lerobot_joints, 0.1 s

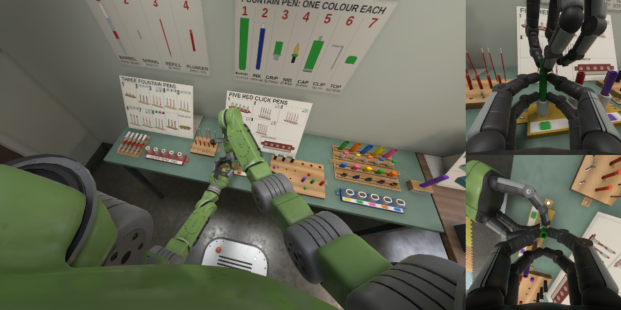R joints -35 36 10 49 141 117 155, 531 119 100, 0 0 -100, 93 36 -1, 6, tips 18 -10 146, 18 11 146, -18 5 144, -18 -7 144. L joints -7 -20 12 64 -12 38 82, 518 136 55, 99 -15 -2, -15 -99 0, 9, tips 18 12 146, 18 -13 146, -18 -13 146, -18 12 146. Torso joints 801. Base. Camera 99 16 835, 51 11 -86, 22 -98 0
{"right_j1.pos": -35.1, "right_j2.pos": 35.6, "right_j3.pos": 10.2, "right_j4.pos": 49.4, "right_j5.pos": 140.6, "right_j6.pos": 117.2, "right_j7.pos": 154.7, "right_grip.pos": 4, "right_thumb_x.pos": 18.3, "right_thumb_y.pos": -10.1, "right_thumb_z.pos": 146.2, "right_index_x.pos": 18.4, "right_index_y.pos": 11.4, "right_index_z.pos": 146.0, "right_middle_x.pos": -18.4, "right_middle_y.pos": 5.1, "right_middle_z.pos": 144.0, "right_ring_x.pos": -18.4, "right_ring_y.pos": -6.7, "right_ring_z.pos": 144.0, "left_j1.pos": -7.5, "left_j2.pos": -19.6, "left_j3.pos": 11.6, "left_j4.pos": 64.3, "left_j5.pos": -11.7, "left_j6.pos": 37.9, "left_j7.pos": 82.0, "left_grip.pos": 7, "left_thumb_x.pos": 18.4, "left_thumb_y.pos": 12.2, "left_thumb_z.pos": 145.5, "left_index_x.pos": 18.4, "left_index_y.pos": -12.9, "left_index_z.pos": 145.7, "left_middle_x.pos": -18.4, "left_middle_y.pos": -12.8, "left_middle_z.pos": 145.8, "left_ring_x.pos": -18.4, "left_ring_y.pos": 11.9, "left_ring_z.pos": 145.9, "t1.pos": 801.4, "forward.pos": 0.0, "left.pos": 0.0, "turn_left.pos": 0.0}

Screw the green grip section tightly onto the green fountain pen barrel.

{"right_j1.pos": -35.1, "right_j2.pos": 35.3, "right_j3.pos": 9.8, "right_j4.pos": 50.1, "right_j5.pos": 140.5, "right_j6.pos": 117.6, "right_j7.pos": 161.5, "right_grip.pos": 4, "right_thumb_x.pos": 18.3, "right_thumb_y.pos": -11.1, "right_thumb_z.pos": 146.2, "right_index_x.pos": 18.4, "right_index_y.pos": 12.5, "right_index_z.pos": 146.0, "right_middle_x.pos": -18.4, "right_middle_y.pos": 6.1, "right_middle_z.pos": 144.0, "right_ring_x.pos": -18.4, "right_ring_y.pos": -7.7, "right_ring_z.pos": 144.0, "left_j1.pos": -7.5, "left_j2.pos": -19.5, "left_j3.pos": 11.6, "left_j4.pos": 64.1, "left_j5.pos": -11.6, "left_j6.pos": 38.0, "left_j7.pos": 81.8, "left_grip.pos": 0, "left_thumb_x.pos": 18.4, "left_thumb_y.pos": 9.2, "left_thumb_z.pos": 144.5, "left_index_x.pos": 18.4, "left_index_y.pos": -5.9, "left_index_z.pos": 142.7, "left_middle_x.pos": -18.4, "left_middle_y.pos": -6.8, "left_middle_z.pos": 142.8, "left_ring_x.pos": -18.4, "left_ring_y.pos": 6.0, "left_ring_z.pos": 143.9, "t1.pos": 801.4, "forward.pos": 0.0, "left.pos": 0.1, "turn_left.pos": 0.0}
